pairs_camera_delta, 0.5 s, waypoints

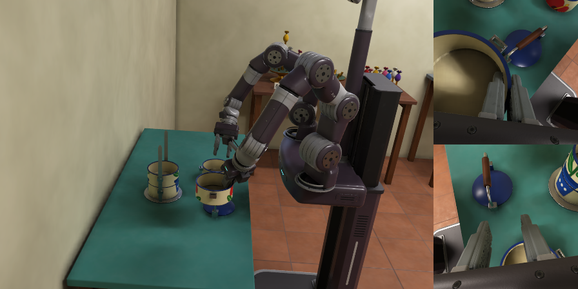R 20 35 1655, -21 93 -30, -97 -17 15, 42. L 37 125 1361, -32 55 78, 87 -17 47, 11. Base. Camera 877, 5 -91 -42

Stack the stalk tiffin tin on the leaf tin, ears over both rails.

R: position x=+0 y=+0 z=+0 | L: position x=-86 y=-130 z=+46 rotation rx=+0.7 ry=-1.7 rz=-0.3 grip=-11 | base forward=+0 left=+0 turn_left=+0.0
